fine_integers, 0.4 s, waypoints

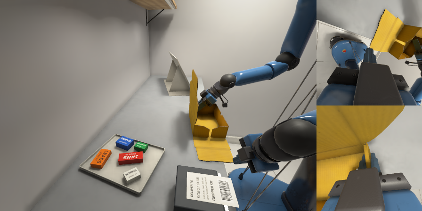R 528 -98 28, 66 5 -75, 7 -100 0, 13. L 401 278 41, 18 -52 -84, 24 -80 55, 0. Base. Camera 595 693 423, 16 -89 -44, -98 -18 0
52804,-9820,2754,-29154,-1107,-10994,1306,40100,27776,4065,25383,3854,1433,0,0,0,0

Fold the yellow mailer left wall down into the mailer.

52802,-9907,1522,-29175,-875,-11190,365,40620,27780,553,25383,3864,1402,23,0,-3,-4
